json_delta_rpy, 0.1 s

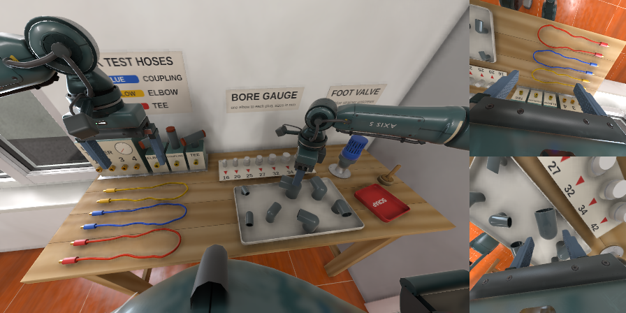R 431 -247 107, -1 0 -100, 87 -49 0, 57. L 392 187 247, 0 0 -100, 0 100 0, 110. Base. Camera 113 -9 483, 75 -8 -66, -11 -99 0

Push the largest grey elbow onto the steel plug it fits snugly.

{"right": {"position": {"x": 0.2, "y": -0.1, "z": -0.8}, "rotation": {"roll": 0.1, "pitch": 0.2, "yaw": -0.4}}}
